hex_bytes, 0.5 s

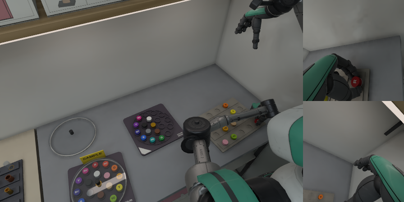R 355 397 689, 0 100 0, -24 0 97, 96, tips 15 -12 123, 21 106 124, 4 106 125, -13 107 122, -28 104 102. L 508 793 587, 0 100 0, -44 0 -90, 21, tips 15 -28 125, 24 -64 126, 6 -64 125, -10 -40 66, -22 -39 60. Base. Camera 821, -2 73 68, 100 3 0

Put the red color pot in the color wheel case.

8008008008008008000008008008008008008008008008008008008008008008007FF7FC785800800800F5C80E7707CB7F18537E37F58567DC8027FF7D180C7F07D4800800800
